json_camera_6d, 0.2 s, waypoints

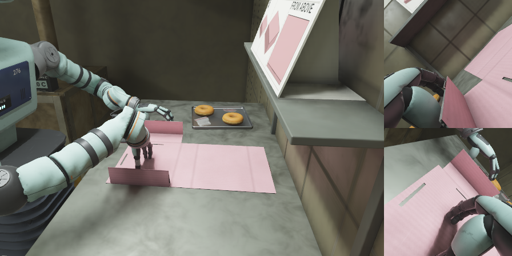R -149 105 855, 1 90 44, 16 -44 89, 67, tips 13 0 105, 18 80 105, 4 80 106. L -111 -8 1042, 55 79 26, -81 44 39, 67, tips 13 1 105, 20 -79 105, 4 -79 105. Base. Camera 1327, 0 -90 -43
{"right": {"position": [-0.149, 0.105, 0.855], "rotation": [-0.988, -0.063, 0.145, 0.157, -0.438, 0.885], "gripper": 0.067, "thumb": [0.013, 0.000, 0.105], "index": [0.018, 0.080, 0.105], "middle": [0.004, 0.080, 0.106]}, "left": {"position": [-0.111, -0.008, 1.042], "rotation": [-0.195, 0.422, -0.885, -0.811, 0.439, 0.388], "gripper": 0.067, "thumb": [0.013, 0.001, 0.105], "index": [0.020, -0.079, 0.105], "middle": [0.004, -0.079, 0.105]}, "base": [0.000, 0.000, 0.000]}

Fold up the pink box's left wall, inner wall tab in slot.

{"right": {"position": [-0.149, 0.114, 0.858], "rotation": [-0.988, -0.069, 0.142, 0.158, -0.421, 0.893], "gripper": 0.068, "thumb": [0.013, 0.001, 0.104], "index": [0.018, 0.080, 0.105], "middle": [0.003, 0.083, 0.107]}, "left": {"position": [-0.111, -0.002, 1.033], "rotation": [-0.169, 0.424, -0.890, -0.808, 0.457, 0.371], "gripper": 0.067, "thumb": [0.013, 0.001, 0.105], "index": [0.019, -0.077, 0.105], "middle": [0.004, -0.079, 0.105]}, "base": [0.000, 0.000, 0.000]}
